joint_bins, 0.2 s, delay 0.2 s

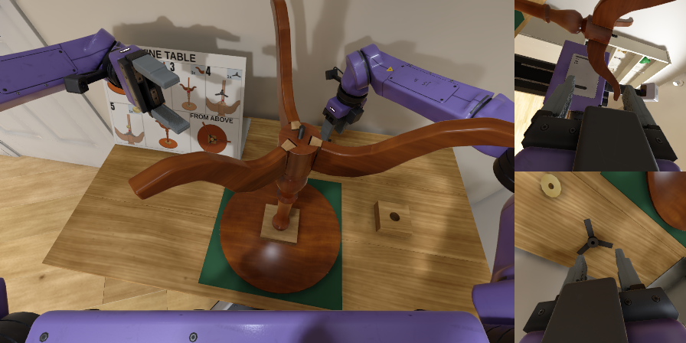R joints 92 39 79 76 70 95 -26, 593 -214 100, -2 9 -100, -55 83 8, 49. L joints 117 48 53 89 60 -122 32, 421 135 361, -66 -75 2, 8 -5 100, 80. Torso joints 582. Base. Head 0 58. Camera 120 0 640, 53 0 -85, 0 -100 0

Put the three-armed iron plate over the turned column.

126 128 128 127 128 126 128 132 128 128 128 128 128 128 128 217 128 128 128 128 128 128
